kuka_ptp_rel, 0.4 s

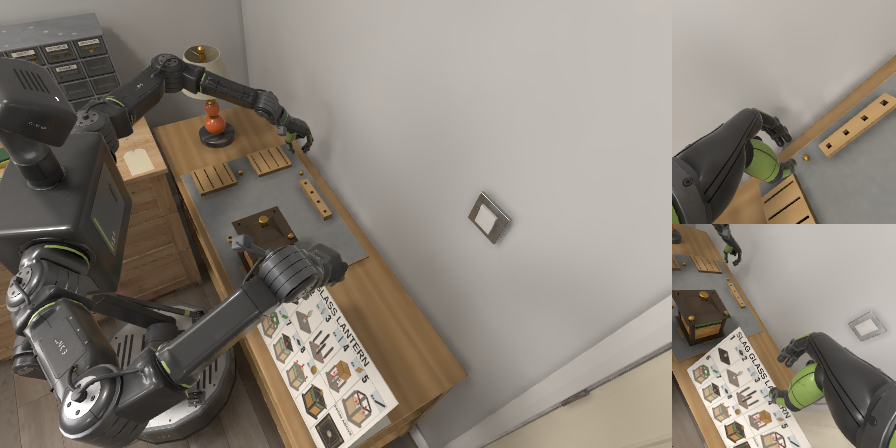R joints 121 55 -99 82 -61 74 159, 523 -260 433, 0 1 -100, 65 76 1, 41, tips 15 19 124, 24 75 126, 6 75 125, -10 41 66, -22 39 59. L joints 88 65 -101 85 64 -49 45, 574 428 159, -1 1 -100, -98 -22 1, 26, tips 15 -27 124, 24 -67 125, 7 -68 125, -10 -40 66, -22 -39 59. Torso joints 432. Base. Camera 443 -654 1130, 17 60 -78, 98 -17 8

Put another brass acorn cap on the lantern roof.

R: PTP_REL {A1 0.08, A2 0.01, A3 0.03, A4 -0.02, A5 0.02, A6 0.08, A7 0.02}
R: GRIP(41.4)
L: PTP_REL {A1 -9.07, A2 -4.08, A3 -1.34, A4 -11.20, A5 -4.13, A6 8.87, A7 6.01}
L: GRIP(25.2)
